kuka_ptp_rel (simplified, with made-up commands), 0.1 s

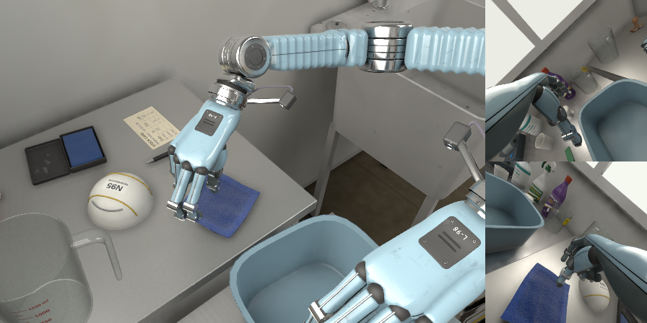R joints 29 68 -7 77 94 -61 -36, 584 -402 959, -1 0 -100, 86 51 -1, 46, tips 17 59 127, 26 121 127, 7 122 127, -10 63 71, -21 60 63. L joints 58 -14 -17 107 -21 -115 24, 537 -78 1082, 0 0 -100, -100 0 0, 108, tips 16 -23 126, 25 -155 127, 7 -155 127, -11 -156 122, -28 -156 103. Torso joints 392. Camera 750 35 1522, -34 -61 -72, -88 47 1

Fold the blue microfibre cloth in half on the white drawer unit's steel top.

R: PTP_REL {A1 0.14, A2 -0.27, A3 -0.19, A4 -0.27, A5 -0.14, A6 0.12, A7 -0.17}
R: GRIP(39.7)
R: SET_thumb({thumb_x 0.2, thumb_y 2.5, thumb_z 0.7})
R: SET_index({index_x 0.0, index_y -2.1, index_z 0.0})
R: SET_ring({ring_x 0.2, ring_y -0.1, ring_z -1.1})
R: SET_little({little_x 0.1, little_y 0.2, little_z -1.6})
